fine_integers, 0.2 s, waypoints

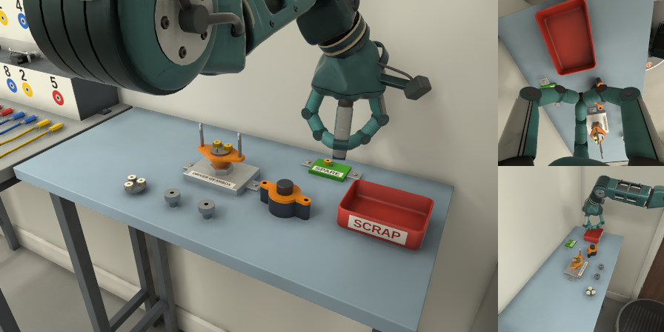R 526 38 104, 2 1 -100, -84 54 -1, 8, tips 0 -12 136, 11 6 136, -11 6 136. Base. Camera 54 -204 393, 64 56 -52, 66 -76 -1
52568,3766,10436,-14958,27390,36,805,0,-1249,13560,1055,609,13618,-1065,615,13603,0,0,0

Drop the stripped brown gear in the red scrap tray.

54536,-3000,9443,-11356,29294,40,0,0,-1064,13449,683,325,13296,-765,315,13403,76,0,0
